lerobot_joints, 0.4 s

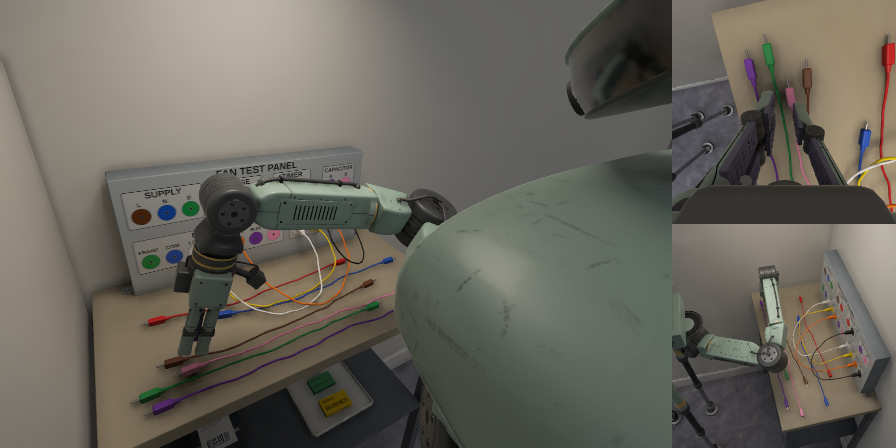R joints 39 99 -71 123 105 -84 8, 586 224 87, 5 28 -96, 98 -19 0, 19. Torso joints 610. Base. Camera 122 272 529, 74 -49 -46, -52 -85 7
{"j1.pos": 38.6, "j2.pos": 98.7, "j3.pos": -71.1, "j4.pos": 122.8, "j5.pos": 105.5, "j6.pos": -84.3, "j7.pos": 8.1, "grip.pos": 16, "t1.pos": 610.3, "forward.pos": 0.0, "left.pos": 0.0, "turn_left.pos": 0.0}

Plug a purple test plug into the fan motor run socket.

{"j1.pos": 30.9, "j2.pos": 96.2, "j3.pos": -75.6, "j4.pos": 124.7, "j5.pos": 102.2, "j6.pos": -81.4, "j7.pos": 4.2, "grip.pos": 16, "t1.pos": 610.6, "forward.pos": 0.0, "left.pos": 0.0, "turn_left.pos": 0.0}
